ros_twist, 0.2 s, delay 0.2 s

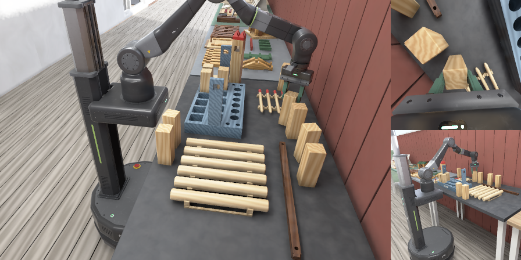R 722 -39 948, 0 1 -100, -90 43 0, 50. Base. Camera 487 -1086 1454, -12 82 -56, 99 15 1

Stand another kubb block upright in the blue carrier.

twist: {linear: {x: -0.111, y: 0.023, z: 0.116}, angular: {x: -0.04, y: 0.00, z: 0.14}}
gripper: {position: 0.040}
cmd_vel: {linear: {x: 0.000, y: 0.000}, angular: {z: 0.00}}
